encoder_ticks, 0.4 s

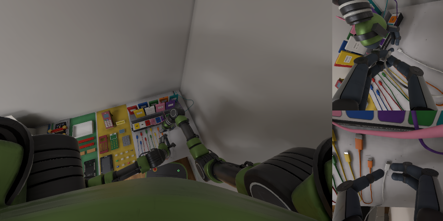R joints -25 5 79 39 -89 82, 411 7 37, 0 -1 -100, 51 -86 1, 13, tips 0 -16 130, 12 15 131, -12 15 131. L joints -61 -31 116 -8 -53 89, 324 19 131, 84 -2 -54, -44 -61 -66, 0, tips 0 6 143, 12 -7 147, -12 4 141. Torso joints 816. Base. Head 3 62. Camera 96 4 953, 47 2 -88, 5 -100 0
1766,2100,2948,2494,1034,2978,13,0,-16,130,12,15,131,-12,15,131,1357,1697,3365,1953,1448,3056,0,0,6,143,12,-7,147,-12,4,141,816,0,0,2048,2080,2752

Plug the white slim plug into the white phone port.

1766,2103,2936,2493,1041,2971,13,0,-15,130,12,15,130,-12,15,130,1357,1697,3365,1953,1448,3056,0,0,-22,125,12,30,121,-12,21,130,816,0,0,2048,2079,2752
